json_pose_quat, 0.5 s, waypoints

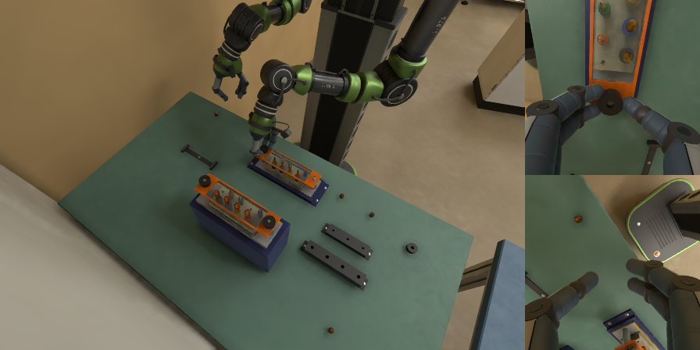R 297 -242 127, 0 0 -100, -86 51 0, 30, tips 0 -24 146, 12 23 147, -12 23 147. L 401 -42 87, -3 0 -100, 100 -1 -3, 20, tips 0 19 145, 12 -18 147, -12 -19 147. Base. Camera 825 255 763, -43 -31 -85, -56 83 -2
{"right": {"position": [0.297, -0.242, 0.127], "rotation": [0.001, -0.496, 0.869, 0.001], "gripper": 0.030, "thumb": [0.000, -0.024, 0.146], "index": [0.012, 0.023, 0.147], "middle": [-0.012, 0.023, 0.147]}, "left": {"position": [0.401, -0.042, 0.087], "rotation": [0.009, -0.711, -0.703, 0.010], "gripper": 0.020, "thumb": [0.000, 0.019, 0.145], "index": [0.012, -0.018, 0.147], "middle": [-0.012, -0.019, 0.147]}, "base": [0.000, 0.000, 0.000]}

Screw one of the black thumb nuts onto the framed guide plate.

{"right": {"thumb": [0.000, -0.024, 0.145], "middle": [-0.012, 0.024, 0.147]}, "left": {"position": [0.401, -0.017, 0.117], "rotation": [0.010, -0.692, -0.722, 0.011], "gripper": 0.036, "thumb": [0.000, 0.027, 0.145], "index": [0.012, -0.026, 0.147], "middle": [-0.012, -0.027, 0.147]}}
